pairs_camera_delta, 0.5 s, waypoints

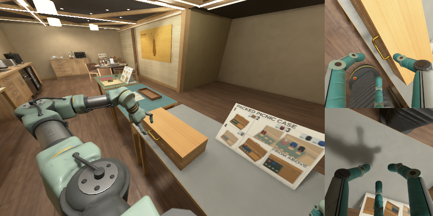R 423 351 289, 0 87 49, -47 -43 77, 48, tips 0 -32 147, 28 16 147, -28 16 147. L -101 112 654, 31 69 66, 74 -61 29, 74, tips 0 45 146, 39 -22 146, -39 -23 146. Base. Head 53 29. Camera 1417, 0 -87 -49

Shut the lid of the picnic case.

done
